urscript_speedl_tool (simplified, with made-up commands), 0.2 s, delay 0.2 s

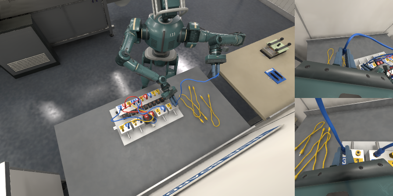R 222 984 515, 54 58 -61, -75 -1 -67, 11. L 430 730 583, 3 50 -87, -100 0 -4, 11. Base. Camera 1955, 1 87 50, 100 -1 0

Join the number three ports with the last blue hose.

right: speedl(in_tool([-0.004, 0.000, 0.004, 0.01, 0.00, 0.01]), a=5)
right: rq_move(201)
left: speedl(in_tool([0.000, 0.000, 0.000, 0.00, 0.00, 0.00]), a=5)
left: rq_move(254)
set_base([0.000, 0.000, 0.00])
